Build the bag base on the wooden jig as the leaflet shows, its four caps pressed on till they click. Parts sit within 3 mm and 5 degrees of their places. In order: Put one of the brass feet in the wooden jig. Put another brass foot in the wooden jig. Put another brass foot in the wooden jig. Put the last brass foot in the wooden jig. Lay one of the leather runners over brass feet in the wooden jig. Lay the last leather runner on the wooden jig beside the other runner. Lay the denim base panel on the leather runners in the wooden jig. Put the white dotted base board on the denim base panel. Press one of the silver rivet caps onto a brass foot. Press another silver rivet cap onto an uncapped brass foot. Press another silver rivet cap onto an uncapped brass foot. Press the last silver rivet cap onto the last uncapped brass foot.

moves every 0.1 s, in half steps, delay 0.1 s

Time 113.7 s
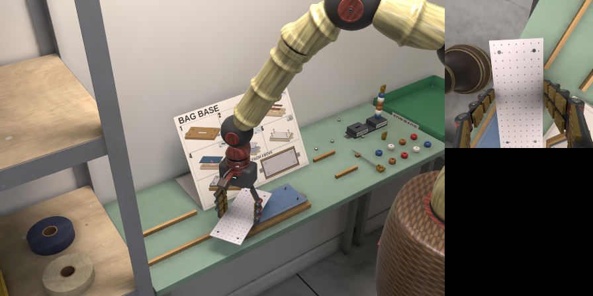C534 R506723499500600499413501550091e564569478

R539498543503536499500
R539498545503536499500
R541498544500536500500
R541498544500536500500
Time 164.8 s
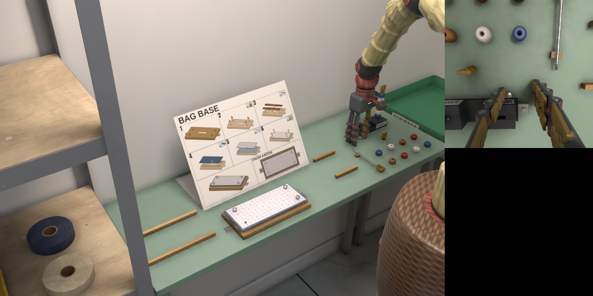C534 R616736611500600500417500445046e624588542

R501496496502500501460
R501496496500500500466
hold
hold
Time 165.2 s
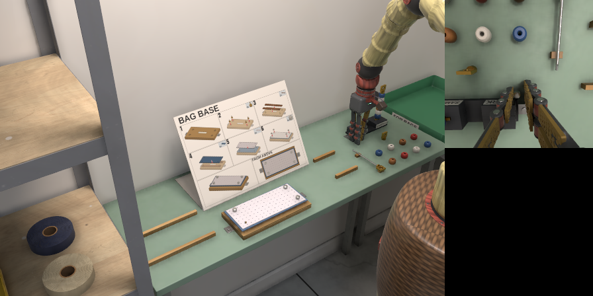C534 R616736611500600500416500445016e624587542

hold
hold
hold
hold
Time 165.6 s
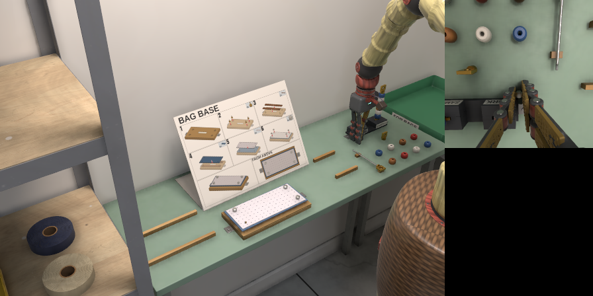C534 R616736611500600500416500445012e624587542

hold
hold
R500470496
R495444492
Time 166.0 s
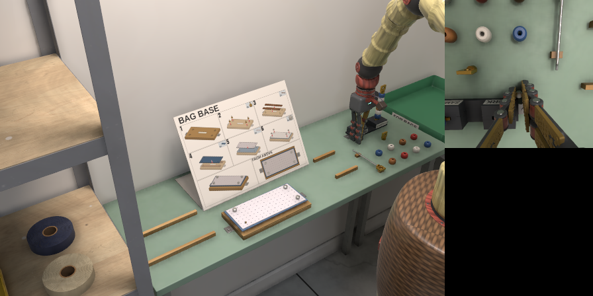C534 R616736611500600500416500445011e624586541

R475436471
R453450443
R435466428
R427476423
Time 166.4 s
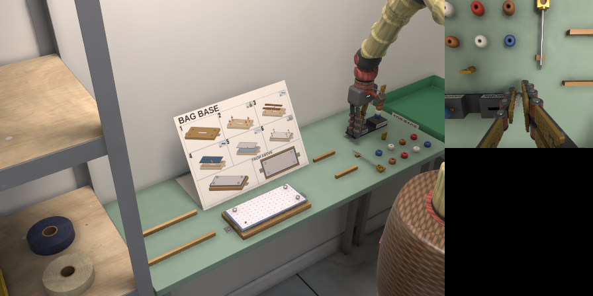C534 R609725603500600501417501445011e620575533

R425484417
R426482420
R426482418
R426482418
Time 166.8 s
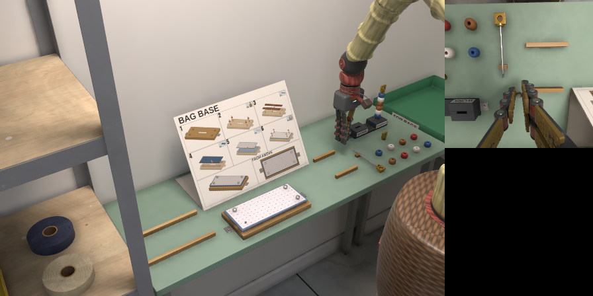C534 R593721587500600501416501445011e611568523

R426482418
R426484418
R426486420
R424488419
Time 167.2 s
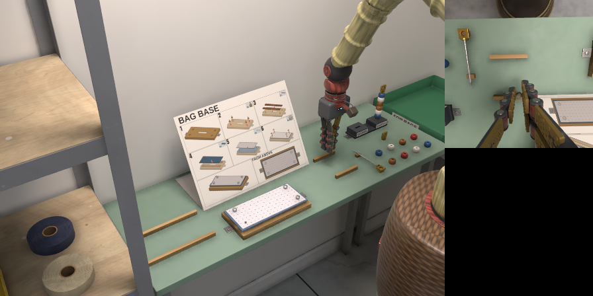C534 R579719572500600501416501445011e605564516

R425490417
R426492418
R426494418
R424494419
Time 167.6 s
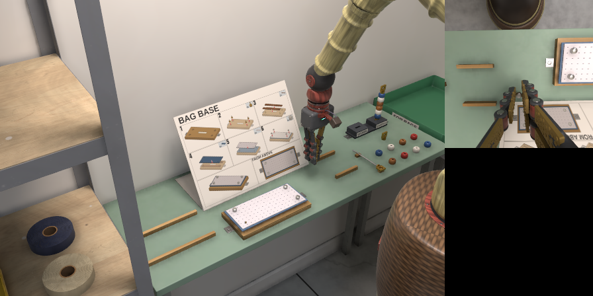C534 R561717553500600501416501445011e595561504

R424496419
R424498419
R426500420
R426502420
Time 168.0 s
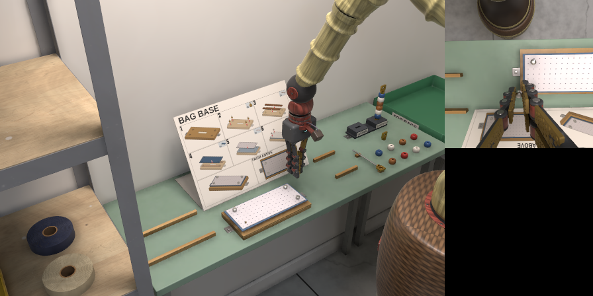C534 R545717536500600501416501445011e586560495

R426504420
R424504419
R423504421
R425504422
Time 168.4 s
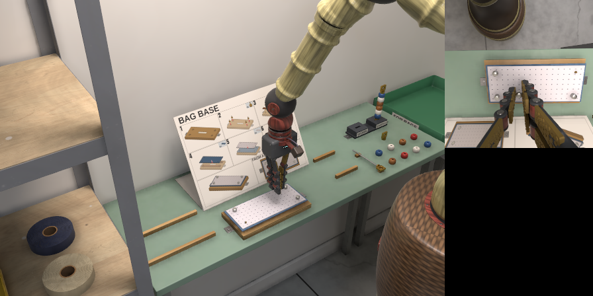C534 R529718519500600501416501445011e577562486

R427506423
R430504426
R441506437
R456504453
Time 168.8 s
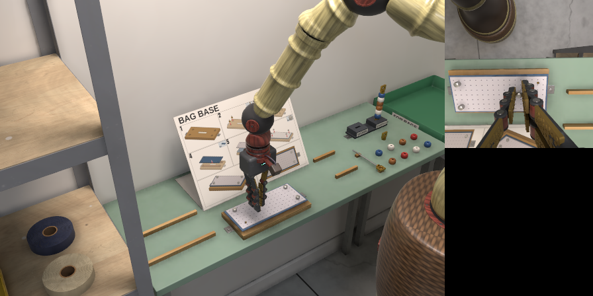C534 R514720502500600501417501445011e568565478

R477502476
hold
R502496501
hold
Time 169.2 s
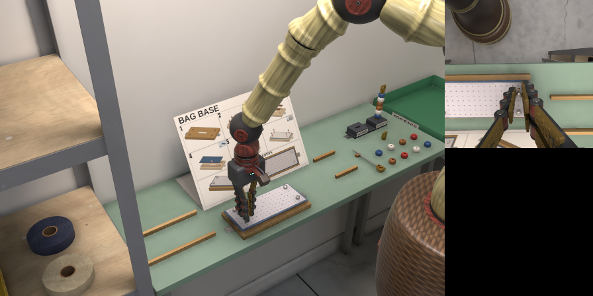C534 R509721498500600500417500445011e567566476

hold
hold
R501498503
R503498503
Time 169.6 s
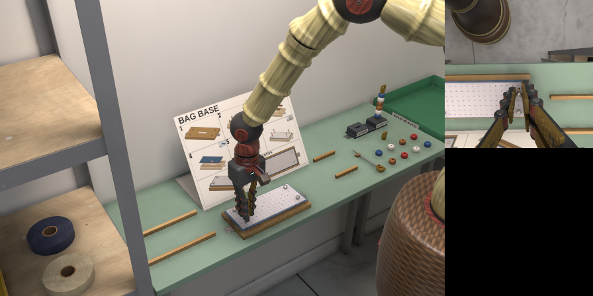C534 R509721497500600500417500445011e567566476

hold
hold
R504496501
hold
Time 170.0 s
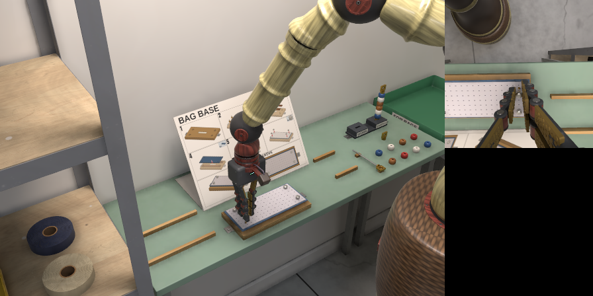C534 R509721498500600500417500445011e567566477

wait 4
R502500501
R502504501
R503508499
R503508499
R502508501
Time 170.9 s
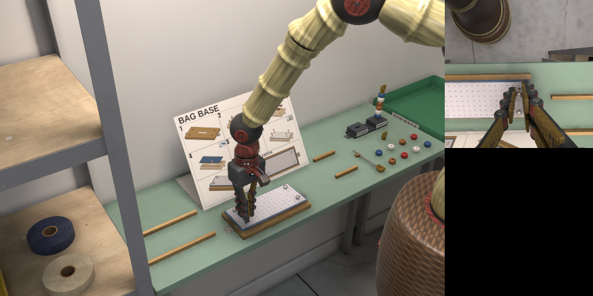C534 R509723498500600500417500445011e566567477

R504508501500500500500
R504510501
R502508501
R502508501
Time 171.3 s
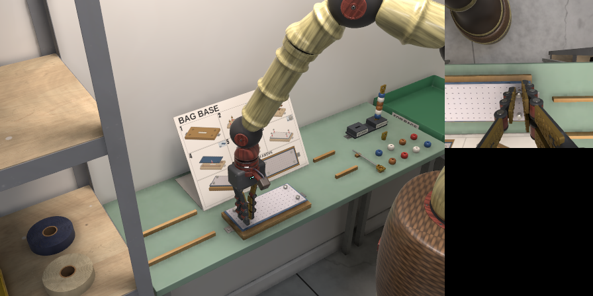C534 R509725498500600500417500445011e564569477

R502508501500500500500
R503508499
R503508499
R504506500
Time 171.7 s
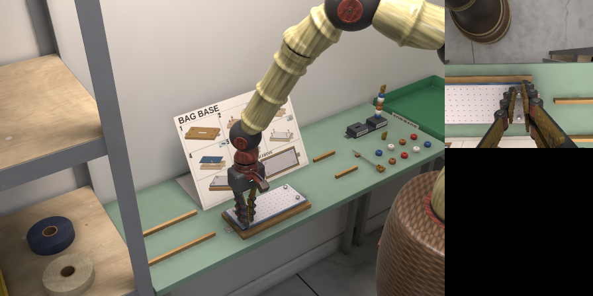C534 R509728498500600500417500445011e563571478

hold
R502498501
hold
hold
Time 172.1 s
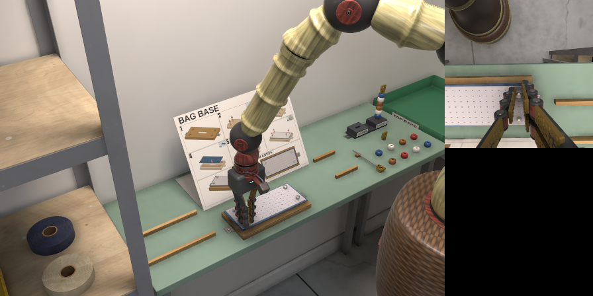C534 R509728498500600500417500445011e563571478

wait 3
R504500501
R504506500
R504514500
R504520500
R504522500
